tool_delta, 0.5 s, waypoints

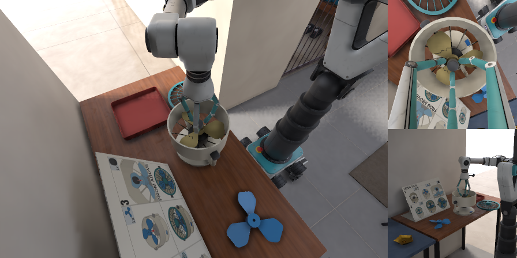R 7 494 340, 0 100 0, 79 -1 -61, 38, tips 0 -26 199, 22 13 199, -21 13 199. Camera 1414, -1 84 54, 100 2 0

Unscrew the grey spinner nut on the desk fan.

R500501500500500500476t500512498i490494498m510494498
